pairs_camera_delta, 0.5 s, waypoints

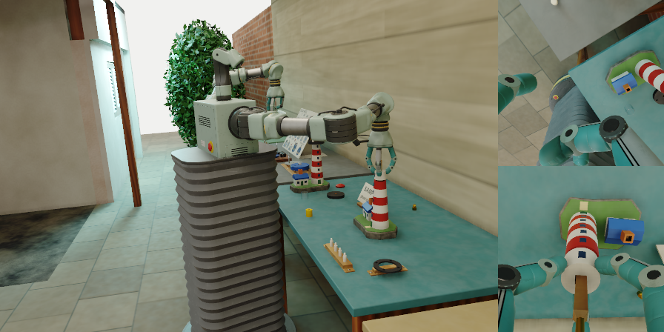R 477 18 1490, 7 97 22, 40 -23 89, 33, tips 0 -24 146, 21 12 146, -22 13 146. L 149 -282 2225, 6 97 23, 99 -9 12, 77, tips 0 -27 105, 49 -28 147, -49 -28 146. Base. Camera 643, -7 -97 -23

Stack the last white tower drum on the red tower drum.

R: position x=+0 y=+5 z=+2 rotation rx=+0.1 ry=+0.0 rz=-0.1 grip=+5 thumb thumb_x=+0 thumb_y=-4 thumb_z=+0 index index_x=+2 index_y=+1 index_z=+0 middle middle_x=-3 middle_y=+1 middle_z=+0 | L: position x=+0 y=+0 z=+0 grip=-1 thumb thumb_x=+0 thumb_y=+1 thumb_z=-1 index index_x=+0 index_y=+0 index_z=+0 middle middle_x=+0 middle_y=+0 middle_z=+0 | base forward=+0 left=+0 turn_left=+0.0
